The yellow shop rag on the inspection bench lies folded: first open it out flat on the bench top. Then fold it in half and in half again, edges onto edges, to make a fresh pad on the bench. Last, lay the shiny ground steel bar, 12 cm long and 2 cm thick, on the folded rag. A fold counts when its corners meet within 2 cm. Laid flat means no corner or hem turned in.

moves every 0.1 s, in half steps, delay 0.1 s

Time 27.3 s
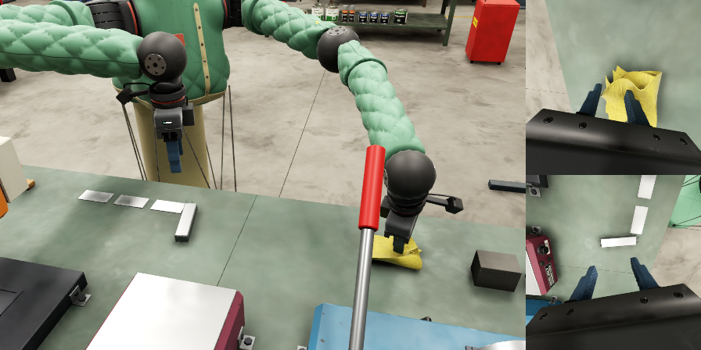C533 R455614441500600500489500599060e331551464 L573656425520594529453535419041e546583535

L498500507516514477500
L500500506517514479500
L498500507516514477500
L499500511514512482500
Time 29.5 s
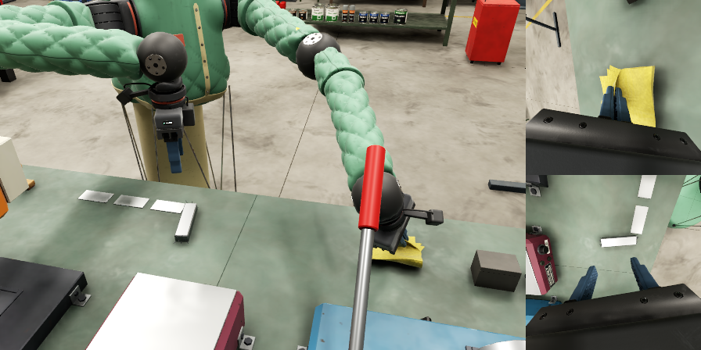C533 R455614440500600500489500599060e331551464 L573655424543582538453556432002e534585529

hold
hold
hold
L496470507488492510500
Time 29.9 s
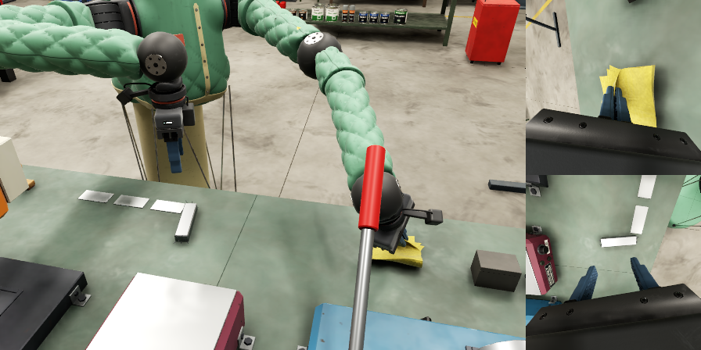C533 R455614440500600500489500599060e331551464 L573655424543582538453556432002e535585529

L492442502478484519500
L496426499475482522500
R502496506 L489430499475482522500
L489430497475480522500
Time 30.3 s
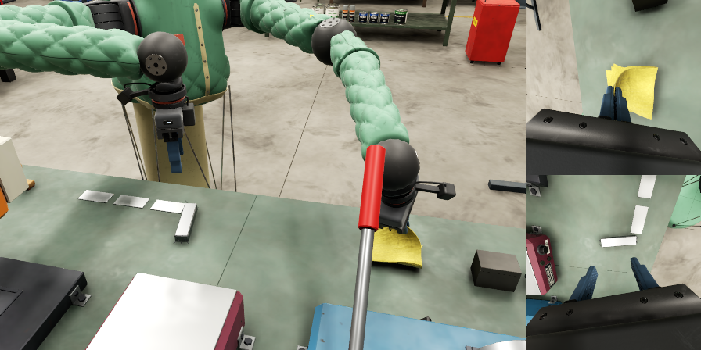C533 R455614441500600500489500599060e331551464 L571644423529591529455540420002e544577533

R502498501499502498500 L488430495475480523500
R510496499497508488500 L484434494475480522500
R519494501494514477500e490512501 L480432495476478519500
R523492502492518473500 L473430499483474513500
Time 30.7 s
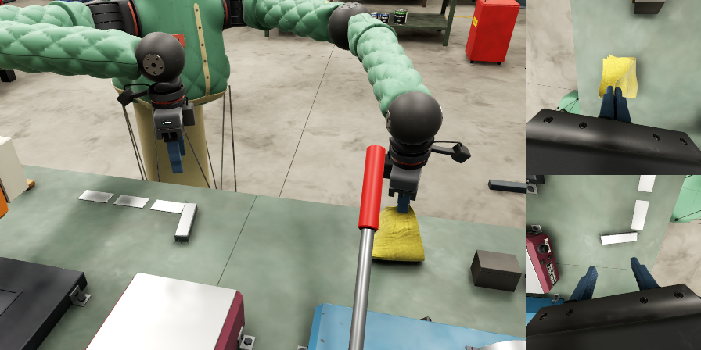C533 R457614440508600497495503600060e328552465 L567628421508599513465515407002e557568542

R525490501494520471500 L465424501487468506500
R523492500494518472500 L459430503490466503500
R525492499494518471500 L452428501492464502500
R525492499494518471500 L452432501492464502500
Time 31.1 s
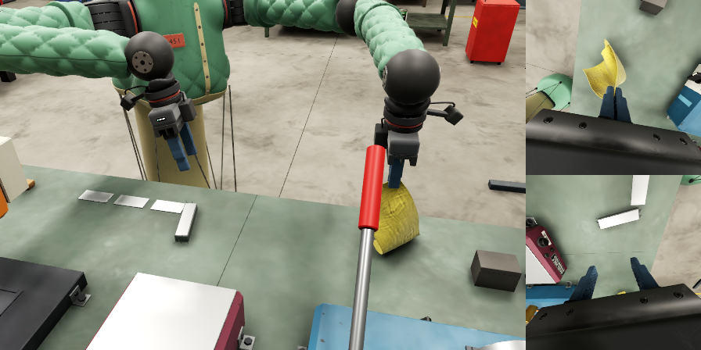C533 R462613440526596491508507599060e324554466 L560614421503600507486507401002e560562545

R525492499494518472500 L453434503492464502500
R525492499492520473500 L451434503492464502500
R525490499492520471500 L447438504493464504500
R523490500492518473500 L441444504495464504500
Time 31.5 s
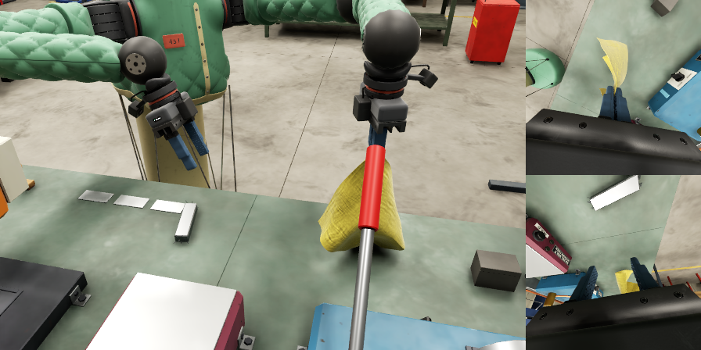C533 R468612438546587480526509596060e318559468 L547599420500600501517501401002e561553547

R522490498494518472500e494518500 L433450504496464501500
R522490498494518471500e494518500 L422460503498464501500
R522490496492518471500e499520498 L418466502498464501500
R522488498492518473500 L416470505500464500500
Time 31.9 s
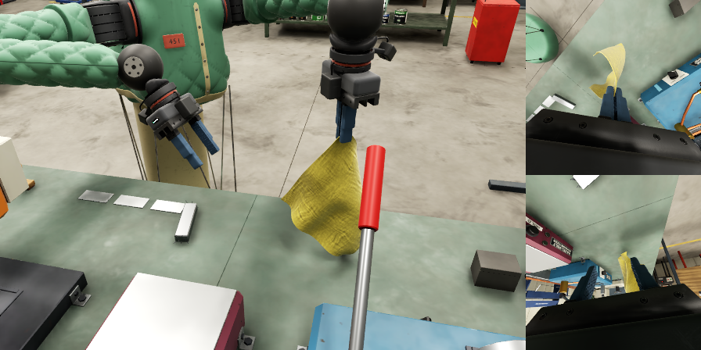C533 R472610437559574468541507591060e315562469 L531590421500600499543499410002e557547546

R523490500494520472500 L412472506501462502500
R523488500494520471500 L412470504501462502500
R520488498492518473500 L416472505501466502500
R513492501495510483500 L447482504500480500500
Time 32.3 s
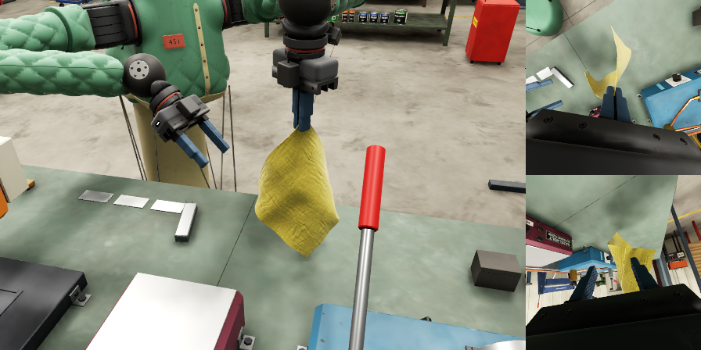C533 R477609436567561457553502585060e314566469 L514585421499600499564500423002e553544544

hold
hold
L504496505
L501496504500498500500
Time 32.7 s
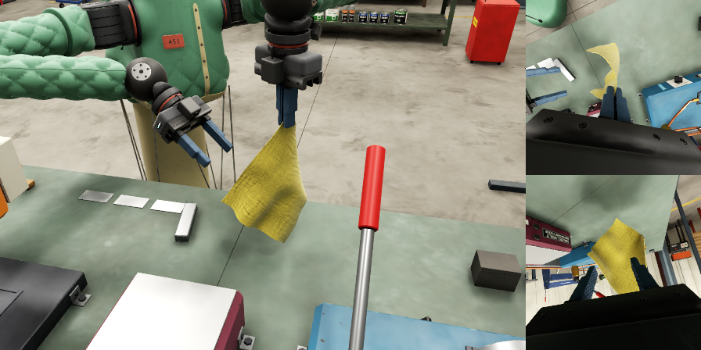C533 R478608436568557454555500583060e315569468 L510584421500600499568500427002e550543543

hold
hold
hold
R501496504
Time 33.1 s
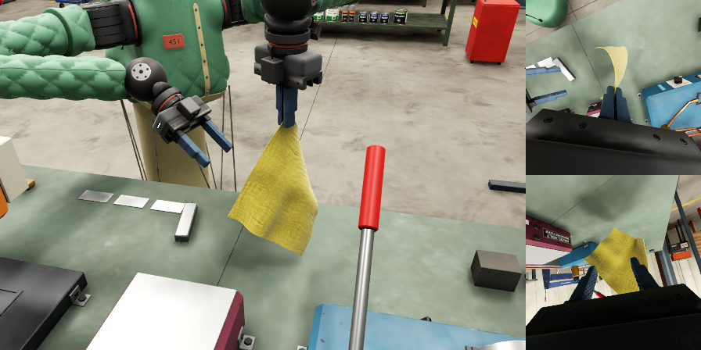C533 R477608436568557454555500583060e314569468 L510584421500600500569500427002e550543542

hold
hold
hold
hold
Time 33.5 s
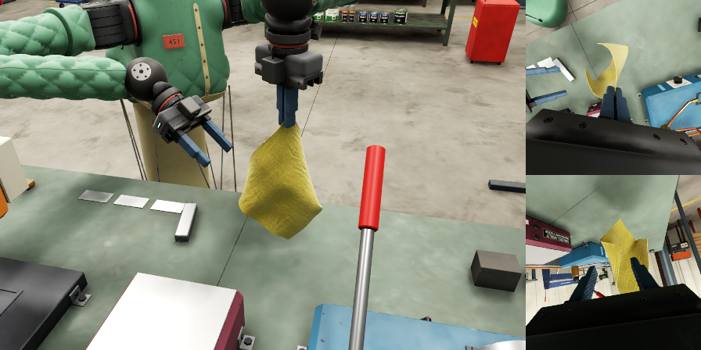C533 R478608436568557454555500583060e314569468 L510584421500600500569500427002e550543542

L499496504
hold
hold
hold
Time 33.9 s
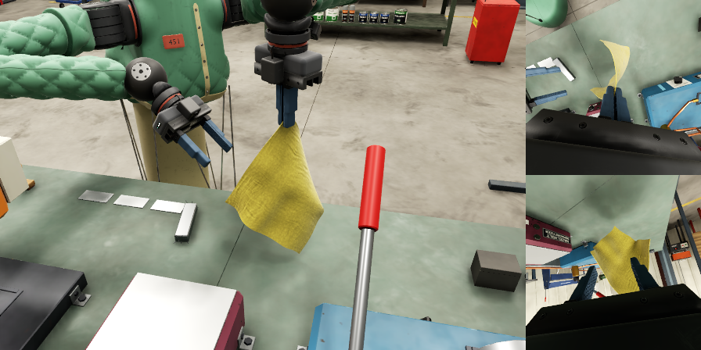C533 R477608436568557454555500583060e314569468 L510584421500600500569500427002e550543542

hold
hold
hold
hold
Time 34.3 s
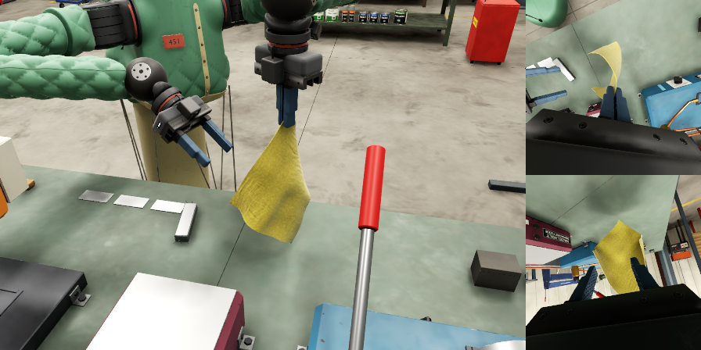C533 R477608436568557454555500583060e314569468 L510584421500600500569500427002e550543542

hold
hold
hold
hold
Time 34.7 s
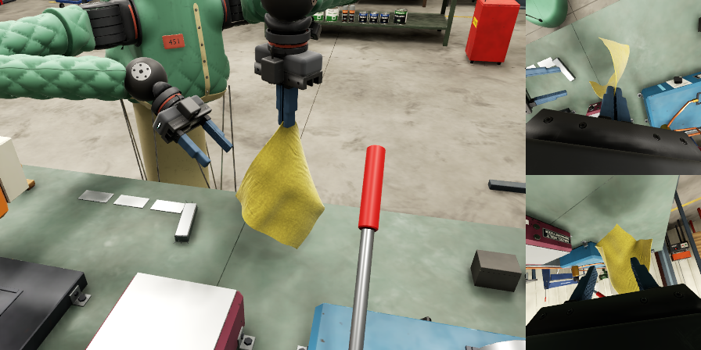C533 R477608436568557454555500583060e314569468 L510584421500600500569500427002e550543542

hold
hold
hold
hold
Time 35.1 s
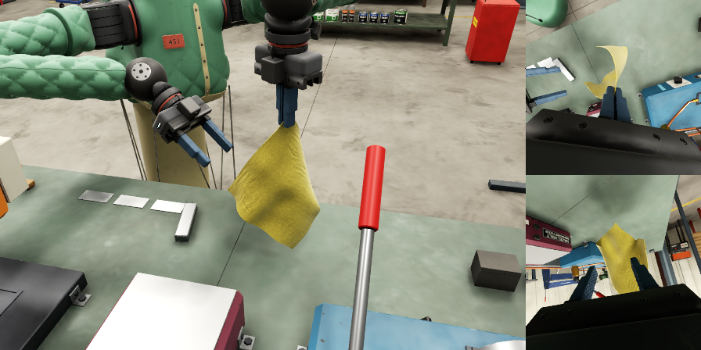C533 R477608436568557454555500583060e314569468 L510584421500600500569500427002e550543542

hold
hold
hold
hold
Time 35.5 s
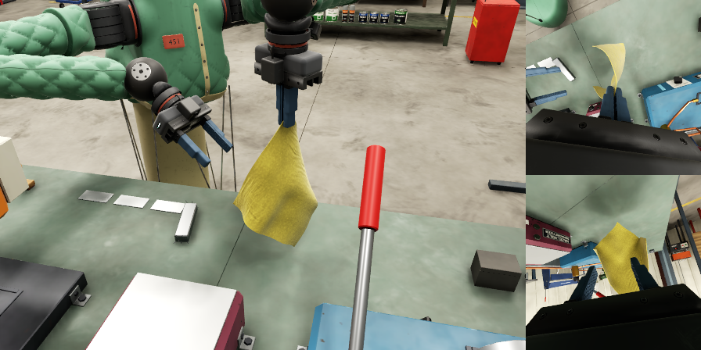C533 R477608436568557454555500583060e314569468 L510584421500600500569500427002e550543542

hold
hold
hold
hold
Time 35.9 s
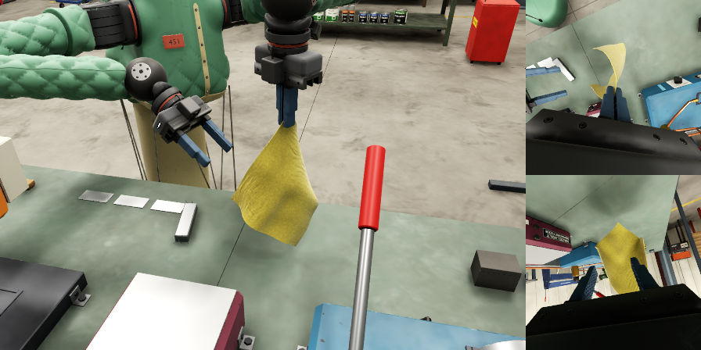C533 R477608436568557454555500583060e314569468 L510584421500600500569500427002e550543542

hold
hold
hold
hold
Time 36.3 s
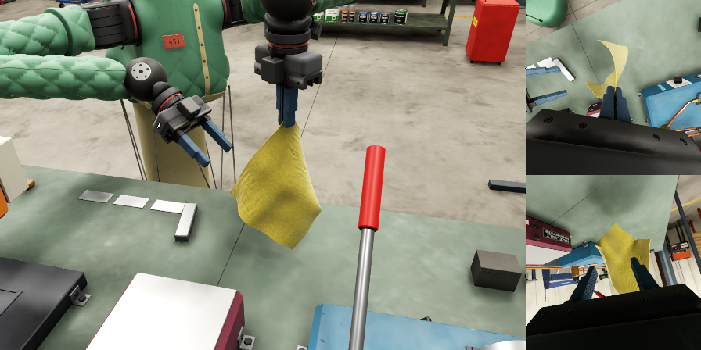C533 R477608436568557454555500583060e314569468 L510584421500600500569500427002e550543542

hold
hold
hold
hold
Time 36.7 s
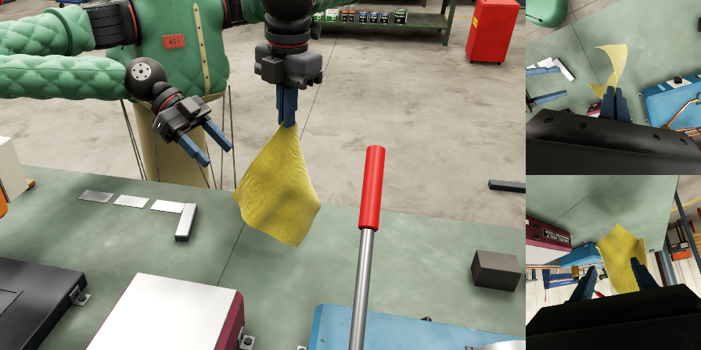C533 R477608436568557454555500583060e314569468 L510584421500600500569500427002e550543542

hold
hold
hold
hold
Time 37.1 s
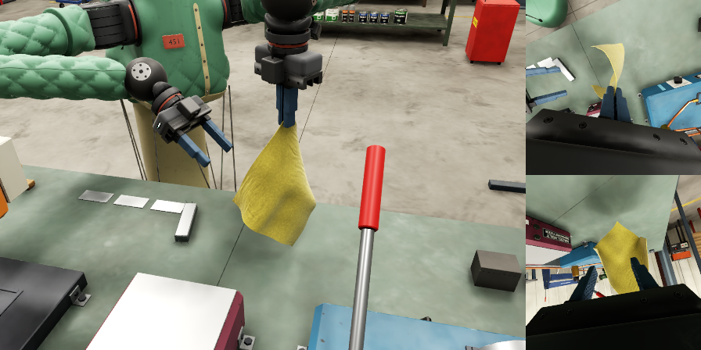C533 R477608436568557454555500583060e314569468 L510584421500600500569500427002e550543542

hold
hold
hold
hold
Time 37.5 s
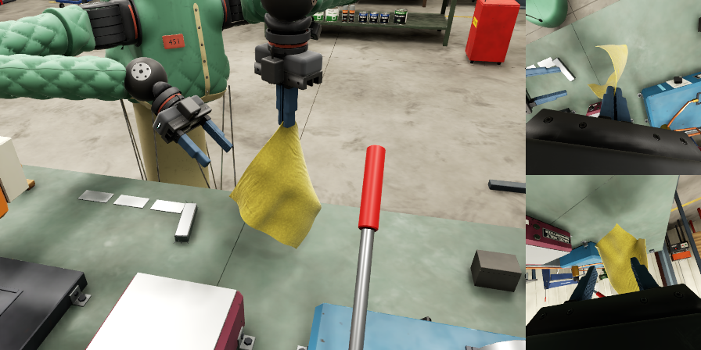C533 R477608436568557454555500583060e314569468 L510584421500600500569500427002e550543542

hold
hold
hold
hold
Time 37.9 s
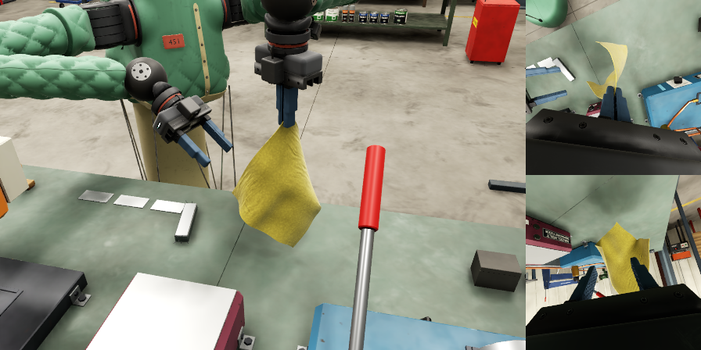C533 R477608436568557454555500583060e314569468 L510584421500600500569500427002e550543542

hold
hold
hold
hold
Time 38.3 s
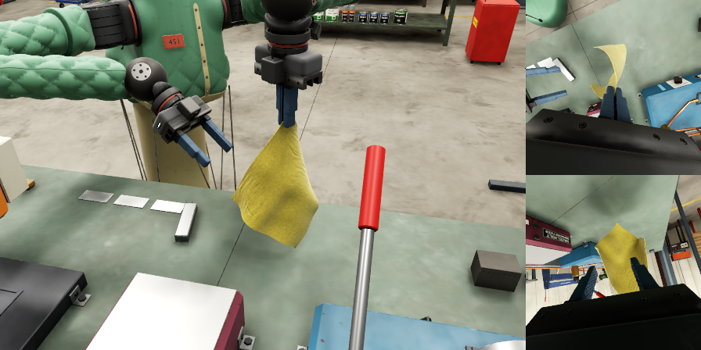C533 R477608436568557454555500583060e314569468 L510584421500600500569500427002e550543542

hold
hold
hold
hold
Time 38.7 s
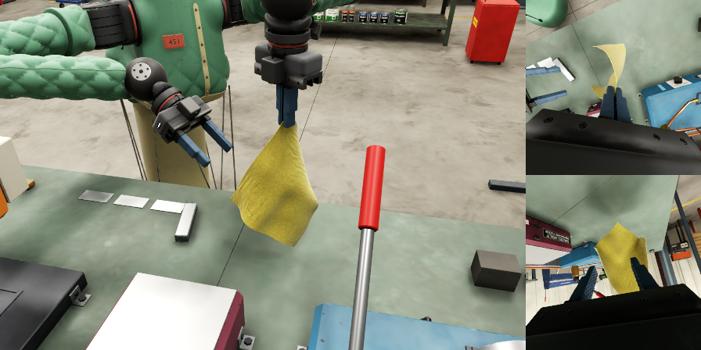C533 R477608436568557454555500583060e314569468 L510584421500600500569500427002e550543542

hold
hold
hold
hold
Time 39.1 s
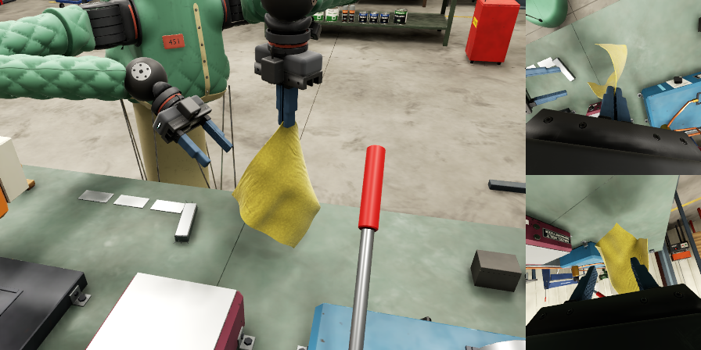C533 R477608436568557454555500583060e314569468 L510584421500600500569500427002e550543542

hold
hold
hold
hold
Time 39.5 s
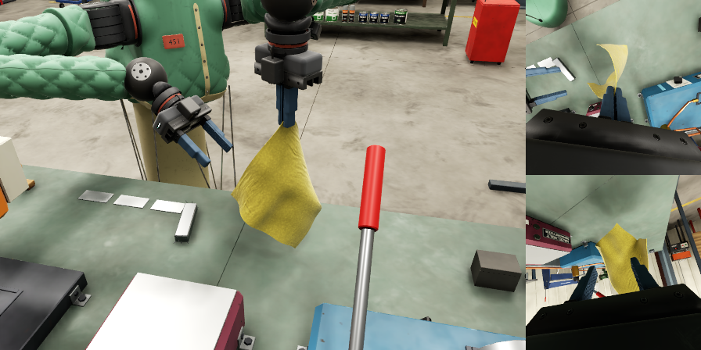C533 R477608436568557454555500583060e314569468 L510584421500600500569500427002e550543542

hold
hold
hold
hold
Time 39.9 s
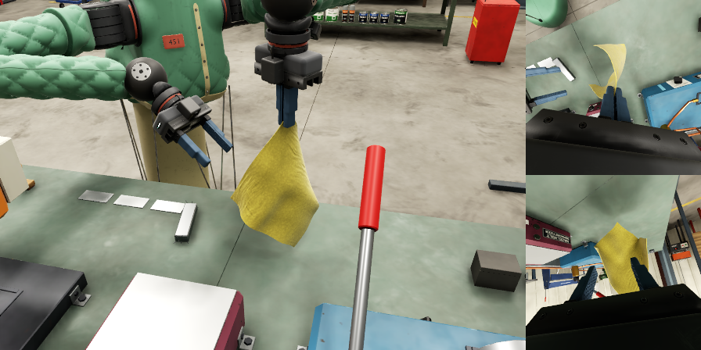C533 R477608436568557454555500583060e314569468 L510584421500600500569500427002e550543542

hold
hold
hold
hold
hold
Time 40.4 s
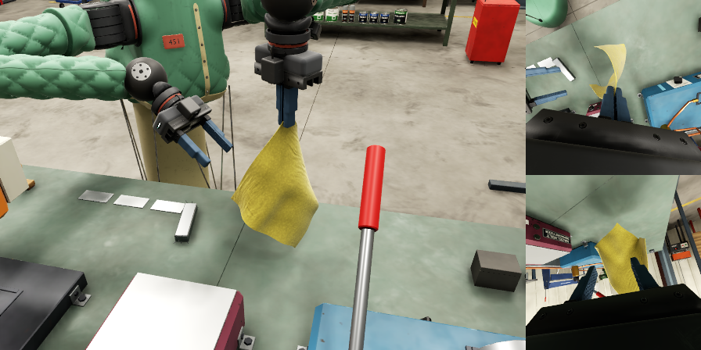C533 R477608436568557454555500583060e314569468 L510584421500600500569500427002e550543542

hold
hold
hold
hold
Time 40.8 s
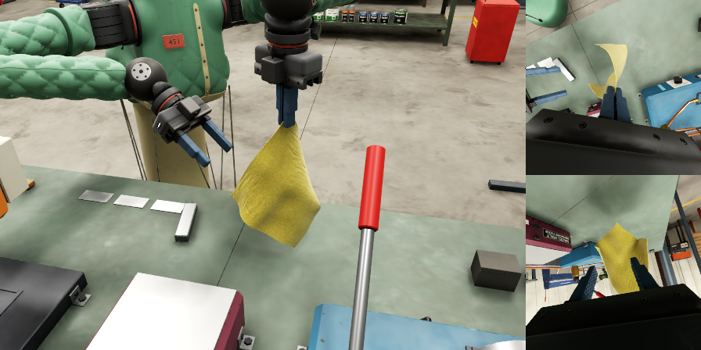C533 R477608436568557454555500583060e314569468 L510584421500600500569500427002e550543542

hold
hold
R502510468496498493500
R505526436492494488500e501526498
R519534434493494490500e518526489
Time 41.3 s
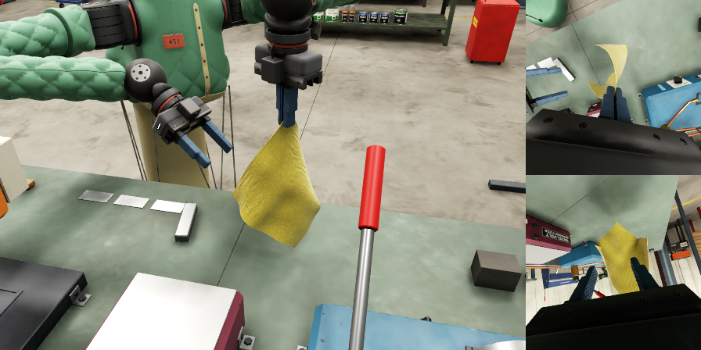C533 R478610431571554454554500584060e313571469 L510584421500600499569500427002e550543542

R536534451e544522479
R549534466498500499500e559520473 Le480510487
R553530473e559520473
R533512485e543510482 Le481506484
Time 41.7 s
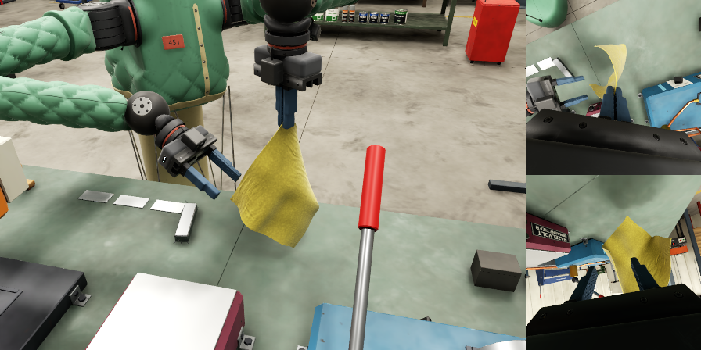C533 R484618421573551455553500585060e320575466 L510585421500600500569500427002e550543543

R508506500e521508492
hold
hold
R499498504
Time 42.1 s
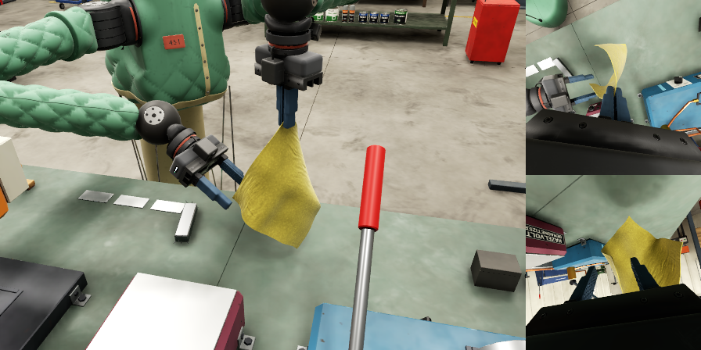C533 R488620418573550454553500585060e324575464 L510584421500600499569500427002e550542543

hold
R503500503
hold
hold
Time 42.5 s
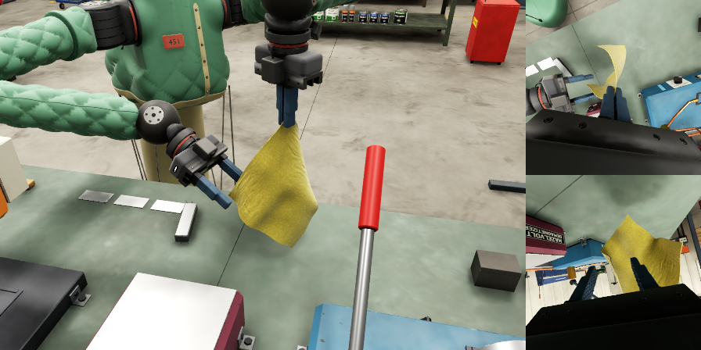C533 R488620418573550454553500585060e324575464 L510584421500600500569500427002e550542543

hold
R501496504
hold
hold
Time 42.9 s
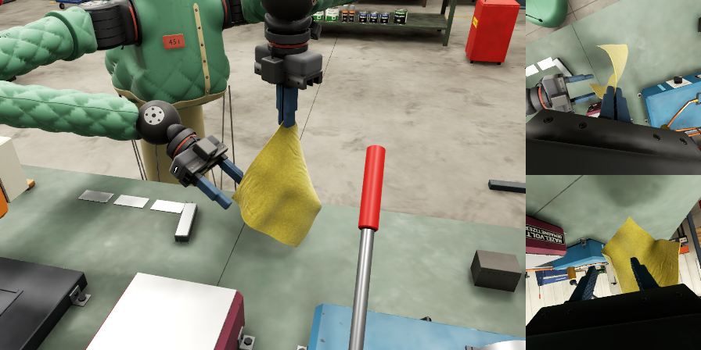C533 R488620418573550454553500585060e324576464 L510584421500600500569500427002e550542543

hold
hold
hold
hold
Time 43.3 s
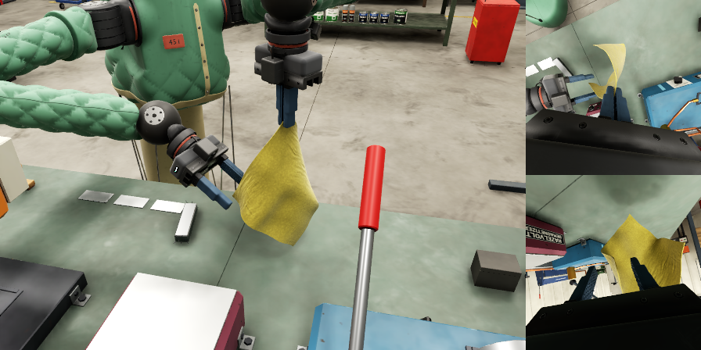C533 R488620418573550454553500585060e324576464 L510584421500600500569500427002e550542543

hold
R501496504500500500460
R501496504500500500460
R501496504500500500460
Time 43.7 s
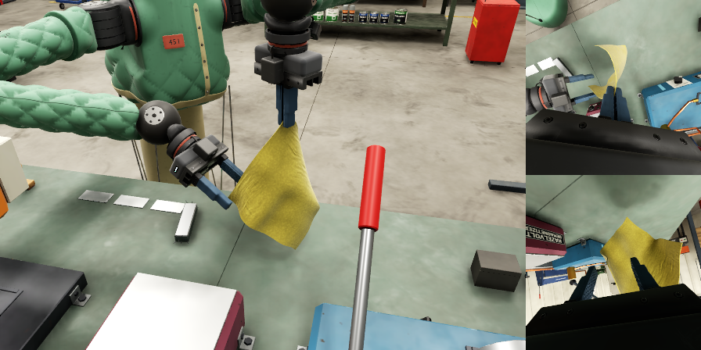C533 R488620418573550454553500585060e324576464 L510584421500600500569500427002e550542543

R501498504500500500460
R501498502500500500469
hold
R499496504
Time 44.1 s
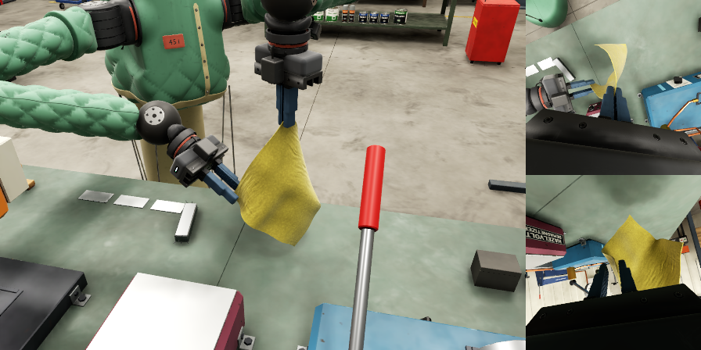C533 R488621418573550454553500585013e324576464 L510584421500600500569500427002e550542543

hold
R501496504
hold
hold
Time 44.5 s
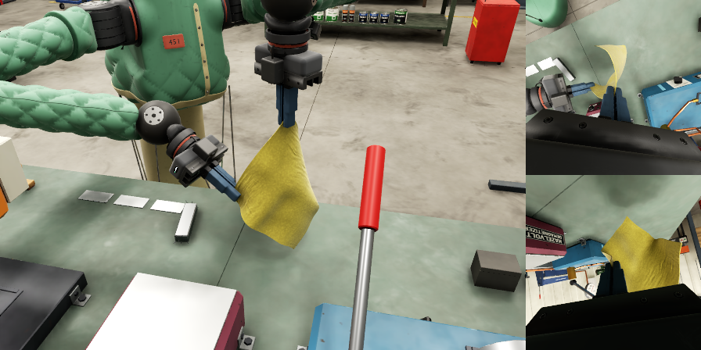C533 R488620418573550454553500585002e324576464 L510584421500600500569500427002e550542543

hold
hold
hold
R499494504
